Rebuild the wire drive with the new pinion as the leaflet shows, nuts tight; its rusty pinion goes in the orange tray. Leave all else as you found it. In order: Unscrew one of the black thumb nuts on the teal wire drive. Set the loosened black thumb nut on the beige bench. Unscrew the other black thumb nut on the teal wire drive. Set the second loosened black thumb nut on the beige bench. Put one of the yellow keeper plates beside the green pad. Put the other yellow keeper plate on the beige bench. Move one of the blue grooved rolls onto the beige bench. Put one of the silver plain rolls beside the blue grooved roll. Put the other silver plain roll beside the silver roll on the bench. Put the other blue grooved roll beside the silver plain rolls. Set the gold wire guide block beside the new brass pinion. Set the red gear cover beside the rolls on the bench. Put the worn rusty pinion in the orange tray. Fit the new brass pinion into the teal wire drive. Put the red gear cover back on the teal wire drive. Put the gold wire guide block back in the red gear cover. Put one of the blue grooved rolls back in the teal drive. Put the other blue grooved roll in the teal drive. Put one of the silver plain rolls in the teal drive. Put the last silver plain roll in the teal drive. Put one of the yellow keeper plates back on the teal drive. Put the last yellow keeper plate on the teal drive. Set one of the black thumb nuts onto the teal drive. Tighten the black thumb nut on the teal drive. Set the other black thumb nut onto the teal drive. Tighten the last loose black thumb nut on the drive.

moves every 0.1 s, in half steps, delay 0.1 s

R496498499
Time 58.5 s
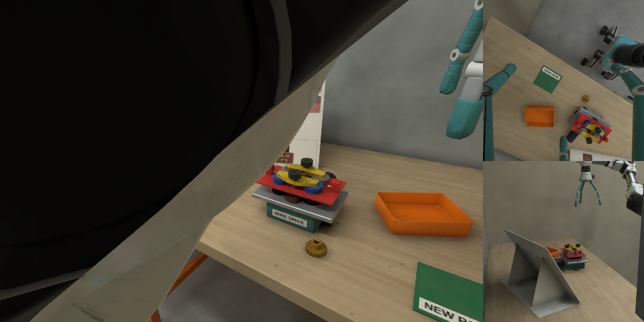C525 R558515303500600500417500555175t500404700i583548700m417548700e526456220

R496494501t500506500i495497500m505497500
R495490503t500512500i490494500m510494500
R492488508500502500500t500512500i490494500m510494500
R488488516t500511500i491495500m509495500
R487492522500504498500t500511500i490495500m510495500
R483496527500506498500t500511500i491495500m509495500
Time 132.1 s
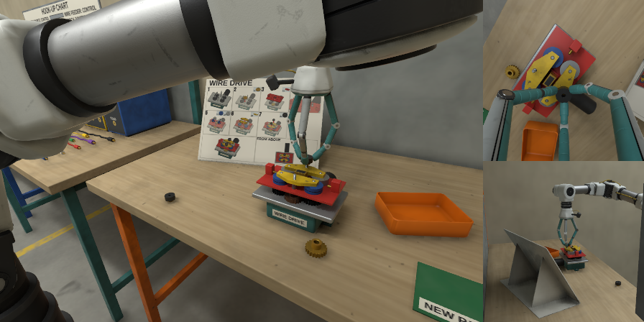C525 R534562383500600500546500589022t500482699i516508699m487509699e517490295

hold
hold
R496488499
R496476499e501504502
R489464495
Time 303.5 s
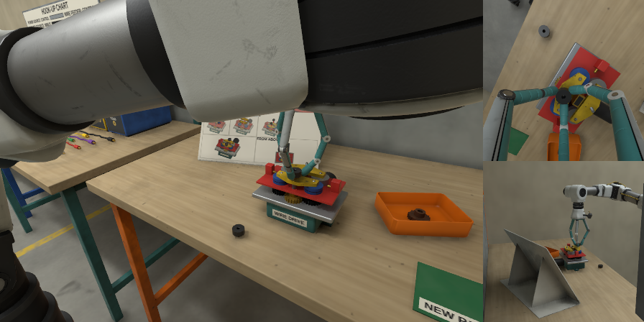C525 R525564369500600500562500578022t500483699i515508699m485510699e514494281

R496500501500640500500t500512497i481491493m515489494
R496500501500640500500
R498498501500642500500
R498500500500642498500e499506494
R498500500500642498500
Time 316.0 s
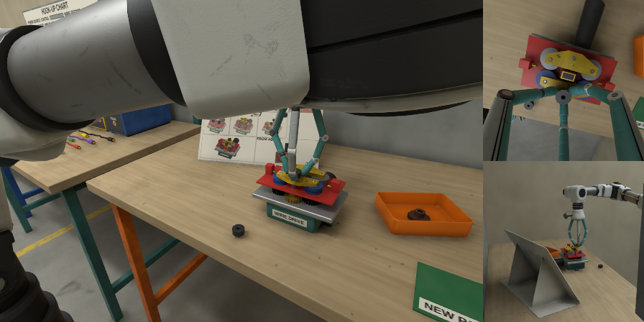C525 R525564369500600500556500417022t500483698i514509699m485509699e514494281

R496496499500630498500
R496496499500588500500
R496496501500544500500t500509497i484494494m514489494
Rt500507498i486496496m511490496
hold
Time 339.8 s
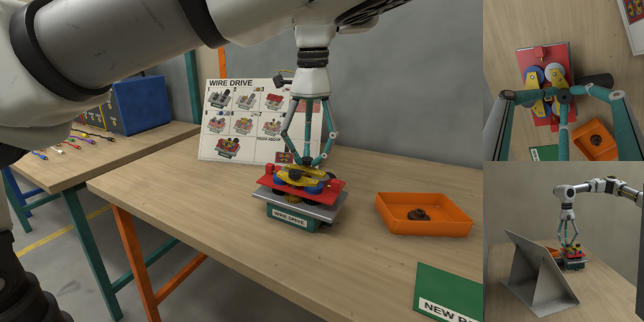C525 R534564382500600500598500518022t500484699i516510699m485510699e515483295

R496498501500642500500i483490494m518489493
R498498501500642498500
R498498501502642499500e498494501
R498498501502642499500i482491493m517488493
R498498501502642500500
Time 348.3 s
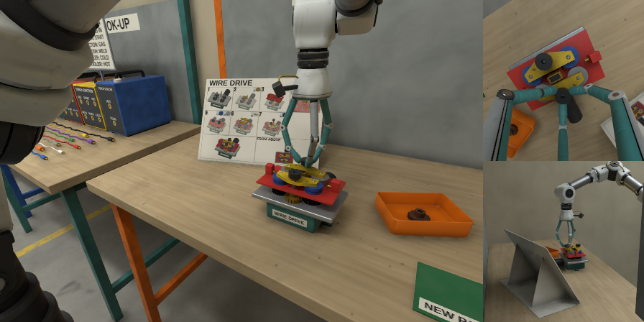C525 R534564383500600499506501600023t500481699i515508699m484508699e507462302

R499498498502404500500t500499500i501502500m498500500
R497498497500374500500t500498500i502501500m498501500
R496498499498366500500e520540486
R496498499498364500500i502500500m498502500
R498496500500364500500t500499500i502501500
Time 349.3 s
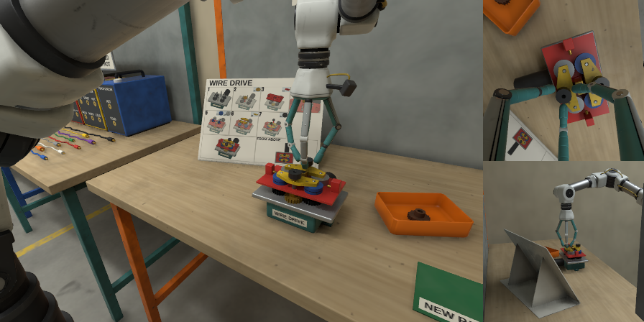C525 R534564383500600500403500476034t500477699i520511699m480512699e512473298

R498496500500364498500
R496496499500364500500i500500501
R496496499500364500500e510526494
R496498499500364500500
R498498500500364500500
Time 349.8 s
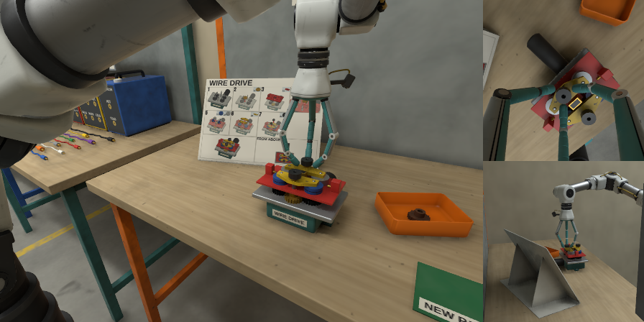C525 R534564383500600500475500403034t500477699i521512700m480512699e513478297

R498498500500362500500
R498496501500362500500
R496498499500364500500e507522497
R496496499500364500500
R497498497500364500500
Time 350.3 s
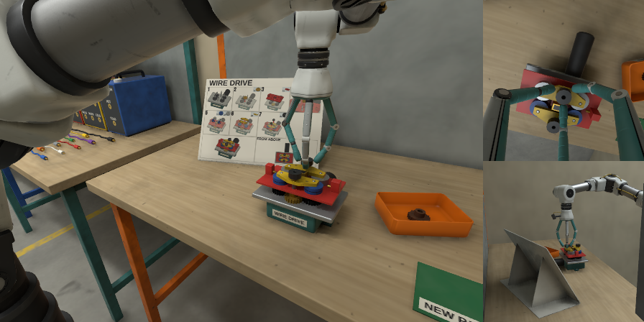C525 R534564383500600500574499432034t500477699i520512700m480512699e515481296

R498496500500364500500
R496498499500364500500e506518501
R496498501500362500500t500502500i497498500m502499500
R498498500500362500500t500504500i495497500m504498500
R498496500500372500500m504498500
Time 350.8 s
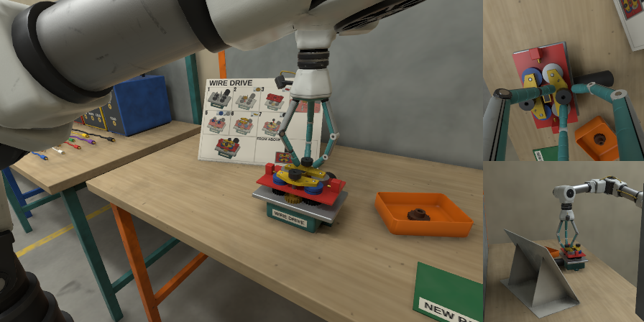C525 R534564383500600500594500533031t500478699i519511700m481511699e515484295

R496496499500414500500t500504500i495497499m504498500
R496498499500468500500t500499500i499500499m504498500
R496498499500538500500t500504499i494496498m506497498e502506500
R496498499500594500500t500509497i488492495m512493495
R496498499500626500500i487493495
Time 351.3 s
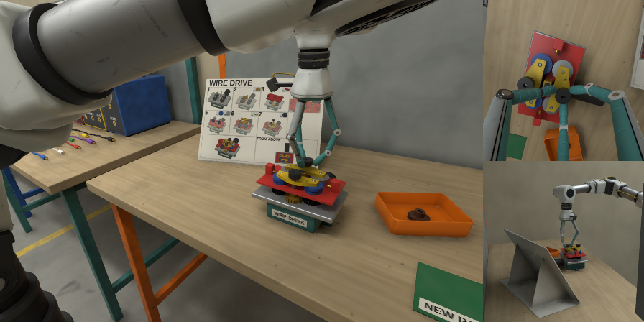C525 R534564383500600500579500561025t500481699i516508699m485510699e516485295

R496496499500636500500i486494496m510491496e498494500
R496496499500636500500t500509497i485494495m512489495
R496496499500638500500t500510497i483493494m513488494
R496496499500638500500t500511496i481492493m515487493e498494500
R496496501500638500500m515487494
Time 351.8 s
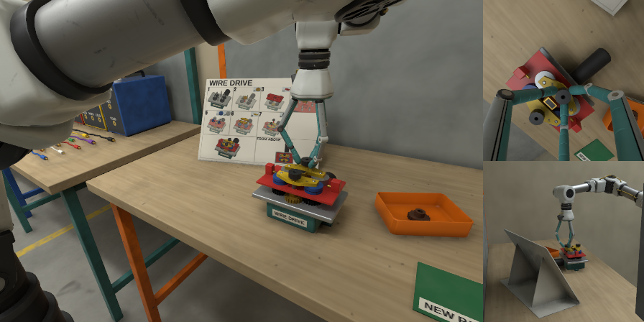C525 R534564383500600500592500460023t500482698i515508699m485510699e515483296

R496496499500638500500t500511497
R496496501500638498500e498492501
R496496501500638498500
R496496501500628500500
R496496501500588500500
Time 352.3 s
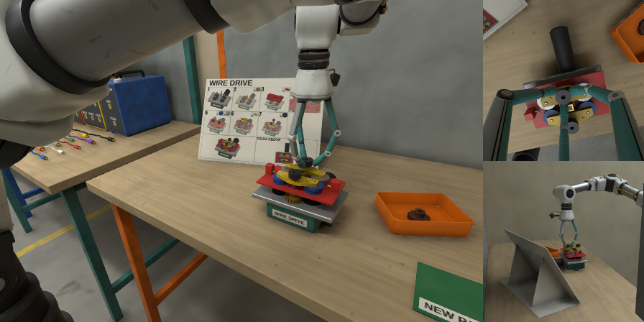C525 R534564383500600500508500400023t500482698i514509699m485510699e514480296

R496496501500544500500
hold
hold
hold
R496496501500546500500m514486494
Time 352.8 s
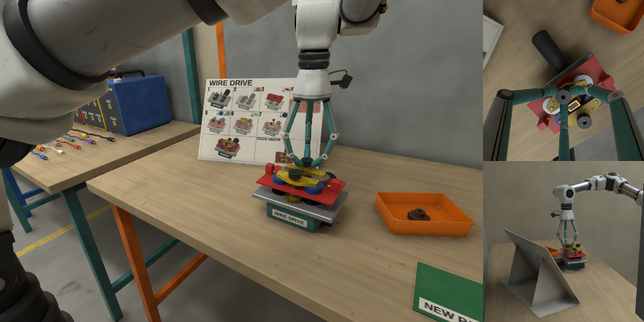C525 R534564382500600500478500402023t500482698i515509699m485510699e514478297

R496496501500596498500e500500500
R496496501500628498500i481493494
R496496501502636499500
R496496501502636500500
R498496501500638500500i481492493m516489494
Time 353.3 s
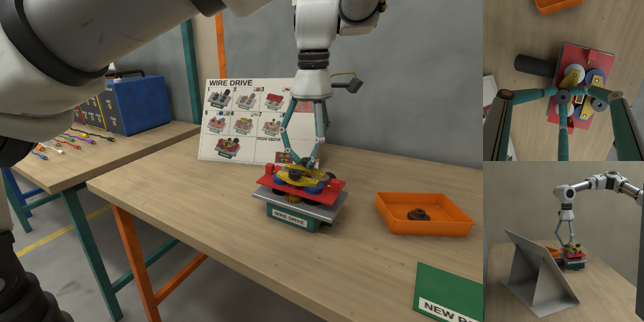C525 R534564382500600500415500447023t500482699i514509699m484508699e513476297

R497496503500638500500
R497496503500638500500e494484507
R498496501500638498500
R498498501500638498500
R498496501500638500500
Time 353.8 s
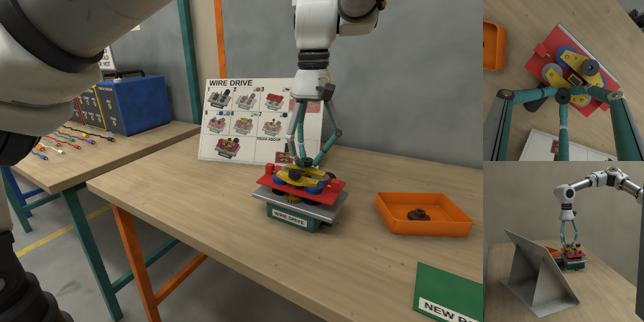C525 R534564382500600500413500550023t500482699i514509699m484509699e511471298

R498496501502636500500e491480510
R500498500502636500500
R498496500500628498500t500509497i486495495m511491495
R498496500500584500500t500503499i495498499m504497499
R498496500500526500500t500499500i501500500m499500500
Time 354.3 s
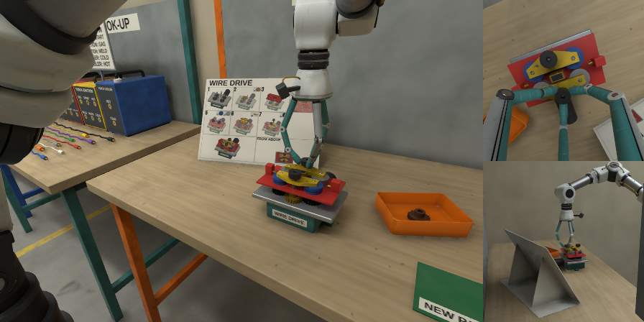C525 R534564383500600500499500600023t500481699i514509699m484509699e508464301

R498498500500456500500t500499500i501501500m499501500
R498498500500404500500t500498500i501501500m499501500e517534488
R498498500500376500500t500498500i501501500m498501500
R499498498500366500500t500498500i502501500m498501500
R496496499500364500500t500499500
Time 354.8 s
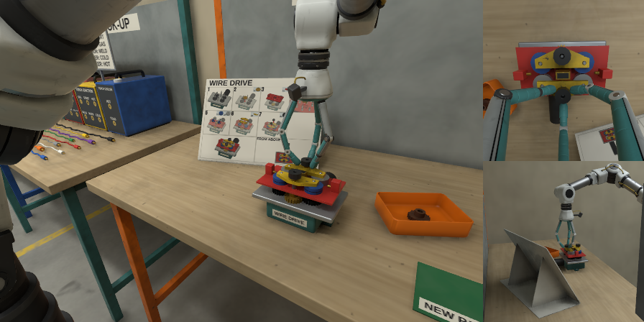C525 R534565383500600500450500587029t500478699i517510700m482511699e509467300

R496496499500364498500t500501500e515534489
R496498499500364498500t500501500i502501500m499501500
R496498499500364500500t500499500
R496498499498362500500i502501500e512528494
R496498499498362500500m499500500
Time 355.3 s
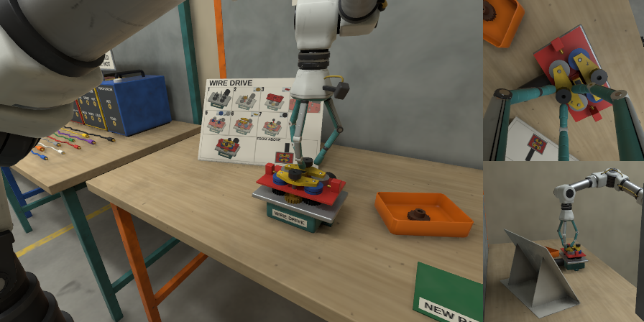C525 R534564383500600500400500497033t500477699i519512700m480512699e512473298

R498496500500364500500i501500500
R498496500500364500500
R498496500500364500500e508524492
R496498499500364500500
R496498499500364500500
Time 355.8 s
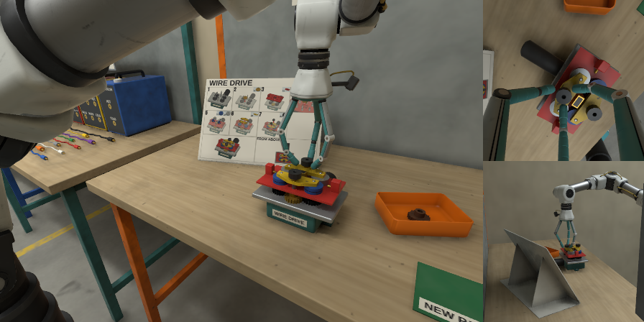C525 R534564383500600499455500411034t500477699i520512700m479512699e513477297

R496496499500362500500
R496498499500362500500e508524494
R498498500500364500500
R498498500500364500500
R498496500500364500500
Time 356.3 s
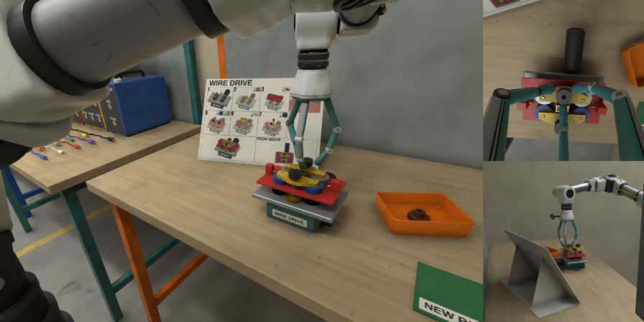C525 R534565383500600500558499418034t500477699i520512700m479512699e515481296

R496496499500364500500
R496496499500364500500e505518497
R496498499500362500500
R498498500500362500500t500501501i497498500m502499500
R498496500500364500500t500504501i496497500m504498500e504516499
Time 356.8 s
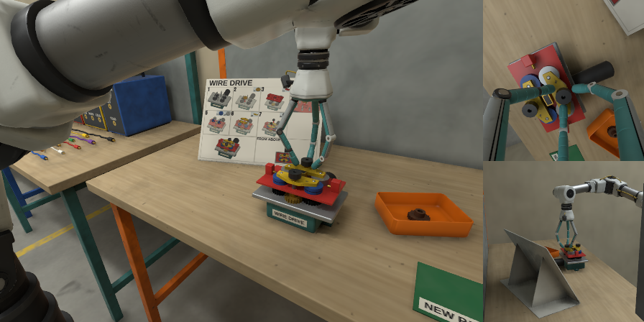C525 R534565383500600500599500512034t500477699i520512700m480512699e515484295

R496496499500372500500t500504500i496497500m504498500
R496498499500414500500t500506500i495497500m504498500
R496498499500468500500t500506500i495498500m504498500
R496496499500540500500t500501500i499499500m501500500
R498498500500594500500t500505498i493495497m508496497
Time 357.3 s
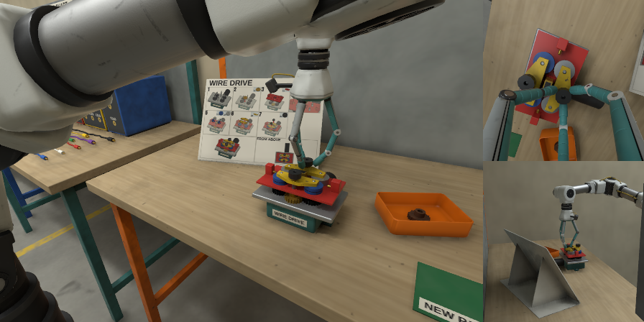C525 R534564383500600500571500571024t500482700i516510700m483510700e516486295

R498498501500626500500t500510496i486491494m514491495e500496502
R498498500500634500500t500514495i481490492m517488493
R496496499500636500500t500514495i481491493
R496496499500638500500e498494500
R496496499500638500500
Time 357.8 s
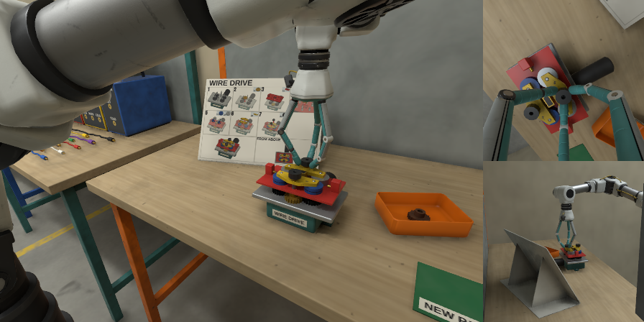C525 R534565383500600500598500481022t500483699i515508699m485510699e515483295

R496496499500638500500
R496496499500638500500e498494500
R496496499500638498500
R496496499500638498500
R496496499500636500500
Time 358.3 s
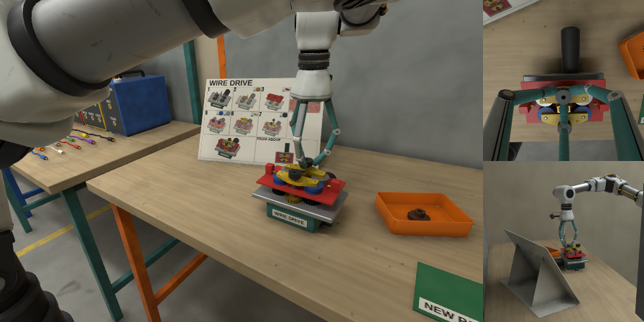C525 R534565383500600500529500404022t500483699i515508699m485510699e515481296

R496496501500636500500t500513496i481492493m515487493e497490503
R496496501500638500500
R496496501500638500500
R496496501500638500500e496488501
R496496501500638500500
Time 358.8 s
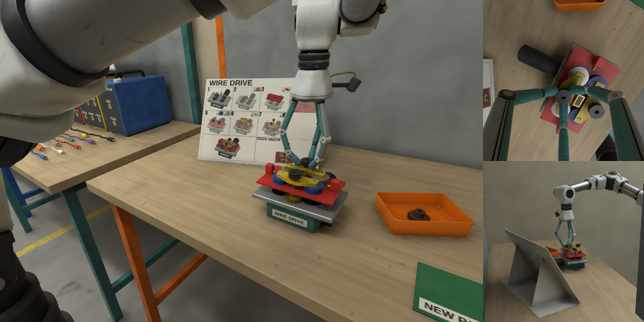C525 R534565383500600500429500430022t500483699i515509699m485509699e513477297

R496496501500630498500
R496496501500590498500
hold
R498496501500512500500
hold
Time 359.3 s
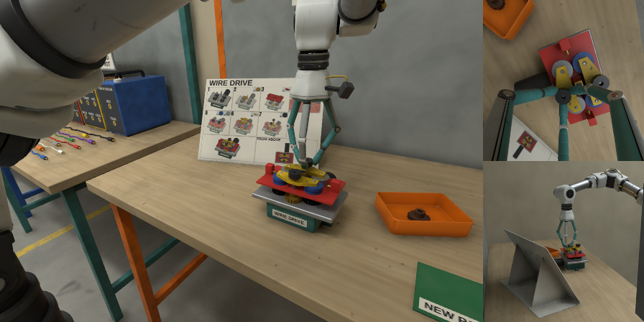C525 R534565382500600500400500494022t500483699i515509699m485509699e512473298

hold
R496496501500548500500e502504500
R496496501500596500500m516489494
R498496501500628500500
R498496501500634498500
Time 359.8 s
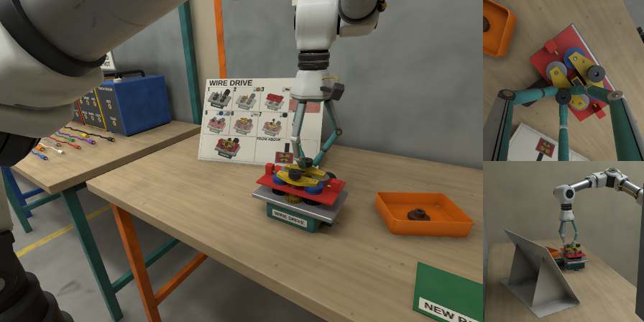C525 R534565382500600499405500530022t500483699i515509699m485509699e512473298

R498496501500636498500e492480508
R496496501500638498500
R498498501502638500500
R498498501502630500500t500510497i486493495m512492495
R498496500500584500500t500504499i495498499m504497499
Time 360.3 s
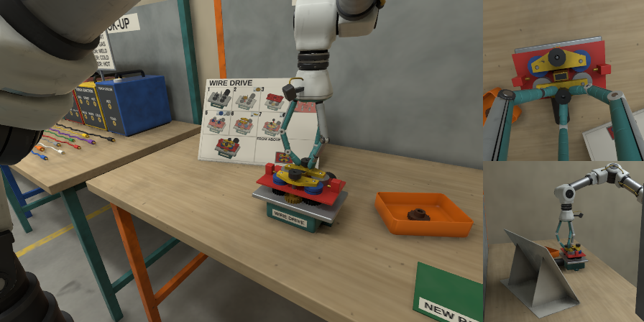C525 R534565383500600500482500598022t500482699i515508699m485509699e509466300

R498496500500526500500t500500499i501501500m500501500
R498498500500456500500t500499500i501501500m499501500
R496498499500404500500t500499500i501501500m499501500e518536486
R496498499500374500500t500498500i502501500m498501500
R498498500500366500500t500497500i503502500m497502500
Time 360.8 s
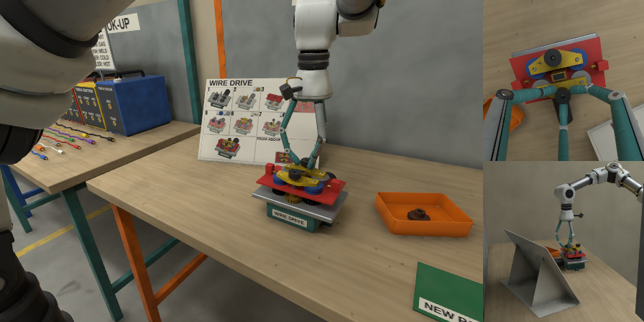C525 R534565383500600500470500595027t500479699i516509700m483510699e508465301

R498496500500364498500
R496498499500364498500i502502500
R497498497500362500500e514534491
R496498499500362500500
R498498500500364500500i501500500
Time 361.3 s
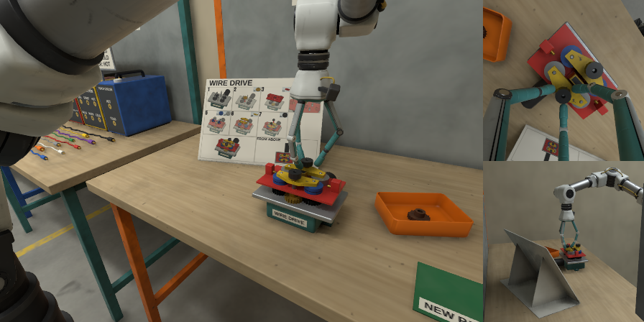C525 R534565383500600500402500518034t500477699i520512700m480512699e511472298

R498496500500364498500
R496496499500364498500e510528494
R496496499500364500500
R498498500500364500500
R498496500500364500500
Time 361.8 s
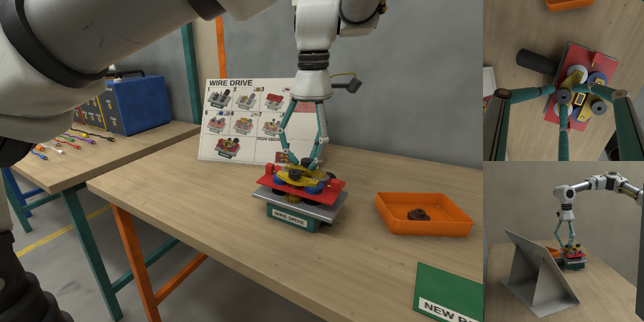C525 R534565383500600500437500422034t500477699i521512700m480512699e513477297

R496496499500362498500e507522496
R496496499500362498500
R496498499500364500500
R496498499500364500500
R498498500500364500500e507520497
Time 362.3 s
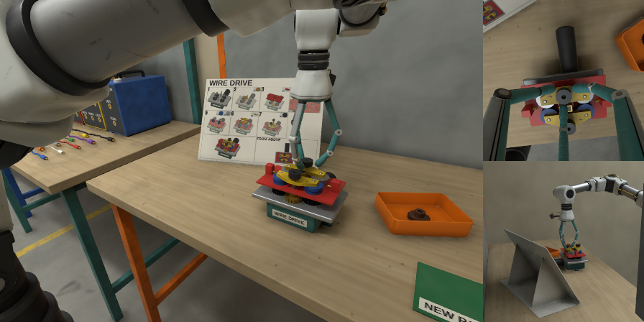C525 R534565383500600500539500408034t500477699i521512700m480512699e514481296

R498498500500364500500
R498498500500364500500
R496496499500362500500
R496496499500362500500e504516499
R496496499500364500500t500502500i497498500m502499500
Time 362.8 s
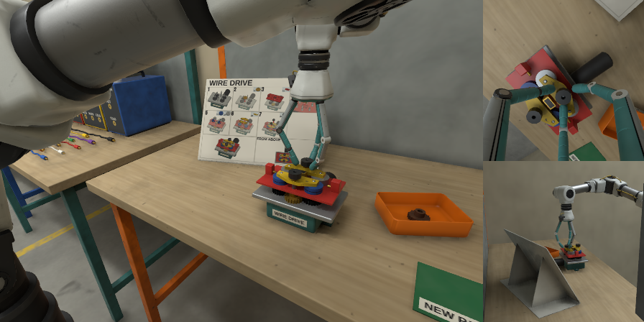C525 R534565383500600500600500491034t500477699i521512700m480512699e515483295

R498498500500364500500t500505500i495497500m504497500
R498498500500372500500i495497500
R496498499500414500500t500504500i495497500m504498500
R496496499500468500500t500499500i495497500m501500500
R496496499500538498500t500505499i494496498m507497498e501506496
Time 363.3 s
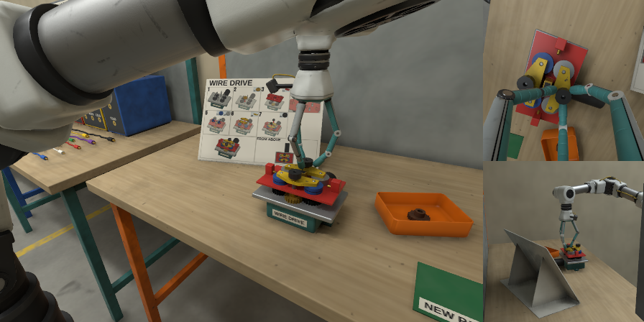C525 R534565383500600500569500572025t500481700i516510700m483509700e516485295

R496498499500592498500t500510497i488492495m513493495
R496498499500626500500m513493495
R498496500500636500500i487494495e500496502
R498496500500638500500t500509497i486494494m512491495
R496496499500638500500t500510497i484493494m513490495
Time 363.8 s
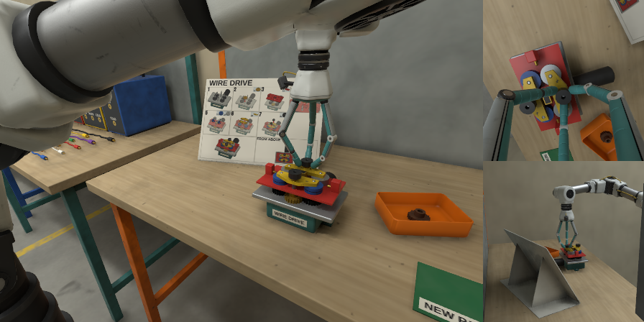C525 R534565383500600500600500503023t500482699i515508700m485510699e515484295

R496496499500638500500t500512496i482492493m515489494
R496496499500638500500i481492493m516488494e498492501
R496496499500638498500t500512496
R496496499500638498500e499496504
R496496499500636498500
